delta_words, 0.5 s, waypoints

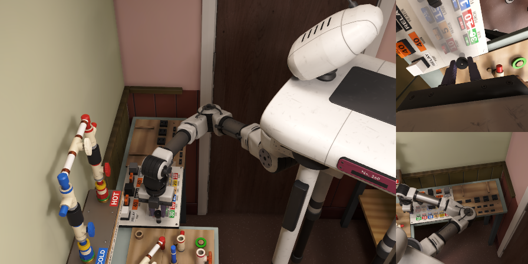R -122 1095 826, 0 100 0, 99 0 -16, 26. Base. Camera 1156, 1 66 75, 100 -1 0

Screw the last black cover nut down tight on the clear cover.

R left 1 down 1 near 1 cw 1 open 15 B500500500
